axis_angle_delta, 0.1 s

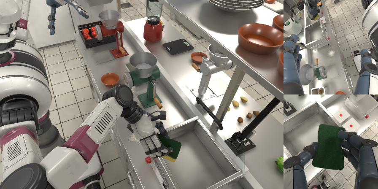R 470 -479 385, 48 -49 -73, -60 -79 14, 46, tips 0 -34 146, 23 24 146, 0 30 147, -23 29 147. L 306 45 615, 5 -82 -57, -87 25 -43, 126, tips 0 76 145, 23 -74 147, 0 -74 147, -23 -74 147. Camera 248 -773 1020, 29 62 -73, 91 -42 0

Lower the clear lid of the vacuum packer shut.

right position: 0.0 0.0 0.0; gripper: 3.2; thumb: 0.0 0.4 0.0; index: 0.0 -0.1 0.0; middle: 0.0 -0.3 0.0; ring: 0.0 -0.4 0.0
left position: 0.0 0.0 0.0
